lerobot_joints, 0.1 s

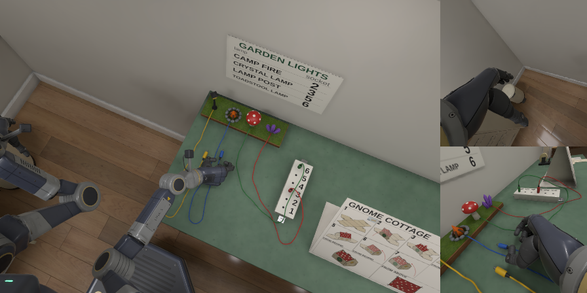R joints -64 42 79 69 -87 -41 117, 623 -147 37, 70 10 -71, 15 -99 0, 14, tips 17 27 106, 17 67 108, 7 44 74, -10 40 66, -22 39 59. L joints -7 47 43 126 -44 -111 -14, 368 418 264, 6 1 -100, -54 -84 -4, 96, tips 15 12 123, 21 -106 124, 4 -106 125, -13 -107 122, -28 -104 102. Torso joints 624. Base. Camera 276 -305 1287, 30 14 -94, 42 -91 0
{"right_j1.pos": -63.5, "right_j2.pos": 42.3, "right_j3.pos": 78.7, "right_j4.pos": 69.2, "right_j5.pos": -87.0, "right_j6.pos": -40.6, "right_j7.pos": 117.0, "right_grip.pos": 14, "right_thumb_x.pos": 16.9, "right_thumb_y.pos": 26.6, "right_thumb_z.pos": 106.2, "right_index_x.pos": 17.4, "right_index_y.pos": 67.5, "right_index_z.pos": 107.8, "right_middle_x.pos": 6.5, "right_middle_y.pos": 43.6, "right_middle_z.pos": 73.8, "right_ring_x.pos": -10.0, "right_ring_y.pos": 39.8, "right_ring_z.pos": 65.9, "right_little_x.pos": -21.5, "right_little_y.pos": 39.2, "right_little_z.pos": 59.4, "left_j1.pos": -7.2, "left_j2.pos": 47.3, "left_j3.pos": 42.6, "left_j4.pos": 126.5, "left_j5.pos": -44.3, "left_j6.pos": -110.7, "left_j7.pos": -14.1, "left_grip.pos": 100, "left_thumb_x.pos": 15.1, "left_thumb_y.pos": 12.0, "left_thumb_z.pos": 123.1, "left_index_x.pos": 21.1, "left_index_y.pos": -105.7, "left_index_z.pos": 124.2, "left_middle_x.pos": 4.0, "left_middle_y.pos": -106.2, "left_middle_z.pos": 125.3, "left_ring_x.pos": -12.5, "left_ring_y.pos": -106.9, "left_ring_z.pos": 121.5, "left_little_x.pos": -28.1, "left_little_y.pos": -104.4, "left_little_z.pos": 102.2, "t1.pos": 624.3, "forward.pos": 0.0, "left.pos": 0.0, "turn_left.pos": 0.0}

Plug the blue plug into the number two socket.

{"right_j1.pos": -61.4, "right_j2.pos": 43.8, "right_j3.pos": 77.8, "right_j4.pos": 66.7, "right_j5.pos": -88.1, "right_j6.pos": -41.9, "right_j7.pos": 115.9, "right_grip.pos": 19, "right_thumb_x.pos": 16.9, "right_thumb_y.pos": 22.6, "right_thumb_z.pos": 106.2, "right_index_x.pos": 16.4, "right_index_y.pos": 71.5, "right_index_z.pos": 107.8, "right_middle_x.pos": 6.6, "right_middle_y.pos": 43.5, "right_middle_z.pos": 73.6, "right_ring_x.pos": -10.0, "right_ring_y.pos": 39.9, "right_ring_z.pos": 66.1, "right_little_x.pos": -21.4, "right_little_y.pos": 39.1, "right_little_z.pos": 59.6, "left_j1.pos": -7.3, "left_j2.pos": 47.3, "left_j3.pos": 42.6, "left_j4.pos": 126.4, "left_j5.pos": -44.3, "left_j6.pos": -110.6, "left_j7.pos": -14.0, "left_grip.pos": 100, "left_thumb_x.pos": 15.1, "left_thumb_y.pos": 12.0, "left_thumb_z.pos": 123.1, "left_index_x.pos": 21.1, "left_index_y.pos": -105.7, "left_index_z.pos": 124.2, "left_middle_x.pos": 4.0, "left_middle_y.pos": -106.2, "left_middle_z.pos": 125.3, "left_ring_x.pos": -12.5, "left_ring_y.pos": -106.9, "left_ring_z.pos": 121.5, "left_little_x.pos": -28.1, "left_little_y.pos": -104.4, "left_little_z.pos": 102.2, "t1.pos": 624.4, "forward.pos": 0.0, "left.pos": 0.0, "turn_left.pos": 0.0}
